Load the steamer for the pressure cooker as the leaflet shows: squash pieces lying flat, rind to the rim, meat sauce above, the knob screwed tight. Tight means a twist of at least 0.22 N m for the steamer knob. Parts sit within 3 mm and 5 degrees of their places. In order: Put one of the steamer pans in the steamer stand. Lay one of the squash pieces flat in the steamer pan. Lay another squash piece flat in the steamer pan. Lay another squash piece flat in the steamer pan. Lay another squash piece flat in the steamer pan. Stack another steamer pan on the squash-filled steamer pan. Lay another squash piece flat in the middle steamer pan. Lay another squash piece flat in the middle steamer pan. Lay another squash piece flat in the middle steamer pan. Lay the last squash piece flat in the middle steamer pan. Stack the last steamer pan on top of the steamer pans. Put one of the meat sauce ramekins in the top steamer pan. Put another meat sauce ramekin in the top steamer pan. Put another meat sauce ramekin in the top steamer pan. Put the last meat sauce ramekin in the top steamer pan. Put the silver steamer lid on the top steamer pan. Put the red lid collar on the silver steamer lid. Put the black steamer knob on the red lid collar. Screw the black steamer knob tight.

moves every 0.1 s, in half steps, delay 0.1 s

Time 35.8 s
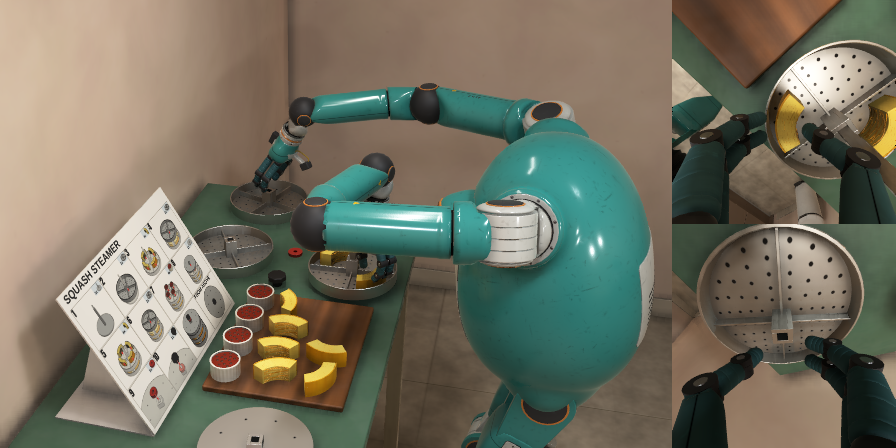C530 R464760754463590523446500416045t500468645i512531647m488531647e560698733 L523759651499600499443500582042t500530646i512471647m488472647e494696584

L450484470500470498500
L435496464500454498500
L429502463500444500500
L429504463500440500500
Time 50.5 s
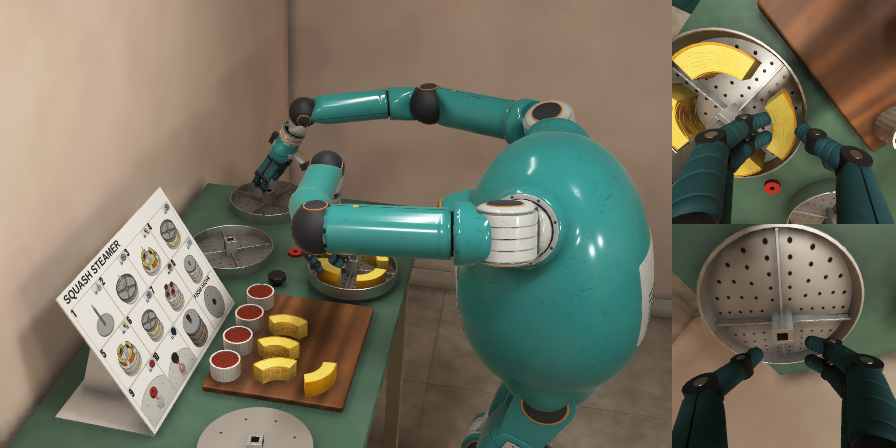C530 R464760754463590524446500416045t500468645i512531647m488531647e560698733 L500762658502600499416501446024t500520645i512478646m488480646e494697584

L500512500
hold
L500502500
hold
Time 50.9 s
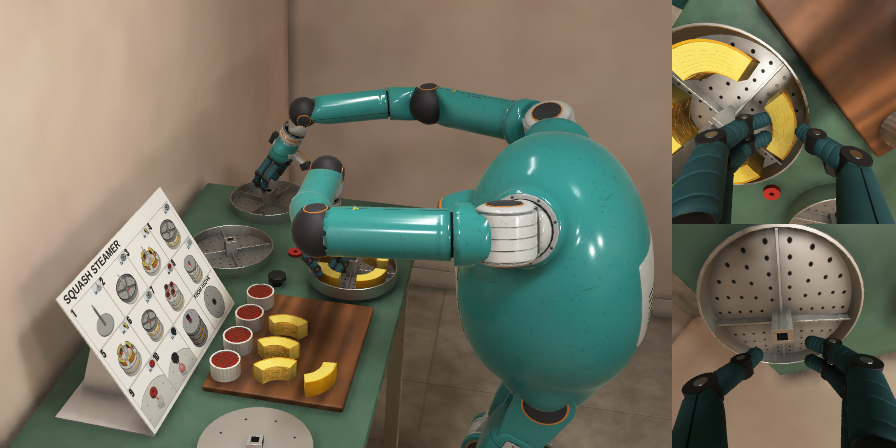C530 R464760754463590523446500416045t500468645i512531647m488531647e560698733 L500764658502600499416501446024t500520645i512478646m488480646e494699584

hold
R504516500500502500500t500504500i500496500m500496500 Lt500492497i500506498m500506498
R506530499i500495500m500495500 L500498500t500497499i500502499m500502499
R504534501t500504500i500495500m500495500 L500496500t500501500i500499500m500499500
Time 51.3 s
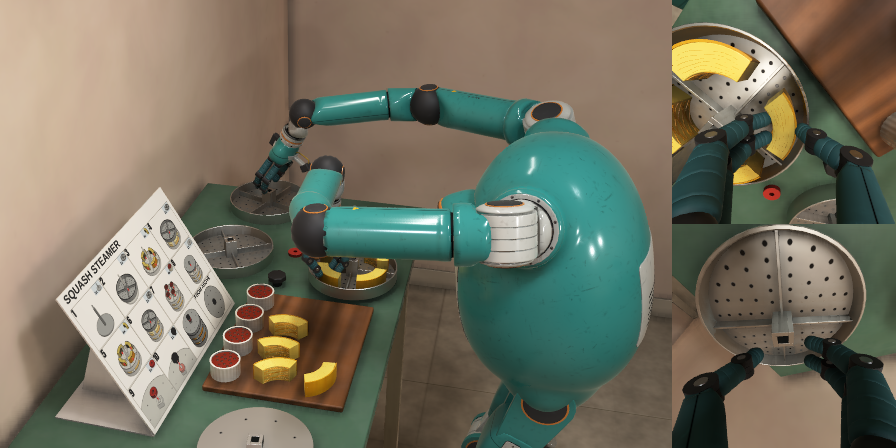C530 R465762754463590524445500416042t500470645i512529647m488529647e560699733 L500764658502600499416501446024t500521645i512478646m488480646e494699584

R502530502t500504500i500495500m500495500 L500492500t500502500i500498500m500498500
R500520500t500504500i500495500m500495500 L498486500t500503500i500497500m500497500
R500512498t500504500i500495500m500495500 L498480498t500504500i500496500m500496500
Rt500504500i500495500m500495500 L494468497t500509500i500493500m500492500
